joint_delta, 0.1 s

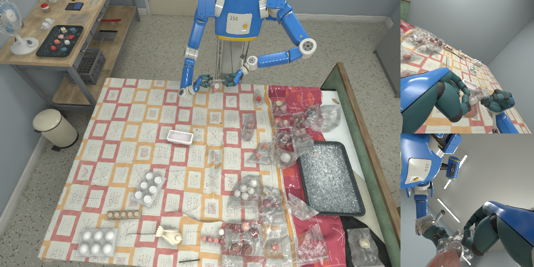R joints 18 18 -3 63 147 -102 -102, 482 -140 1026, -2 100 5, -12 -5 99, 0, tips 14 41 108, 19 50 109, 7 45 62. L joints 57 48 -86 121 165 36 -5, 479 -86 1019, 1 -96 -30, -98 -7 20, 0, tips 12 -44 105, 19 -53 109, 6 -45 63. Torso joints 700. Base. Camera 1497 -142 2072, -51 -4 -86, -7 100 -1

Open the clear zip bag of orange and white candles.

R501507506493505493502500t506521484i505481483m500500500 L496509502502496497502500t509482487i504517486m500500500 B500500500
